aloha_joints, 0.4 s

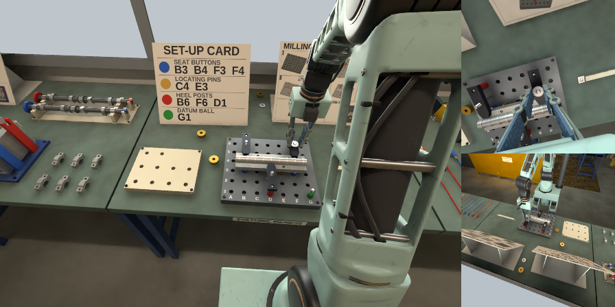R joints -6 24 -14 108 8 48 -11, 490 -44 102, 1 0 -100, -1 -100 0, 25. Torso joints 294. Base. Camera -4 139 625, 63 4 -77, 6 -100 0
[-0.112, 0.412, -0.252, 1.887, 0.132, 0.845, -0.196, 0.18, 0.294, 0.000, 0.000, 0.000]

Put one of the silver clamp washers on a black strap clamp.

[-0.109, 0.428, -0.248, 1.893, 0.137, 0.824, -0.200, 0.12, 0.294, 0.000, 0.000, 0.000]
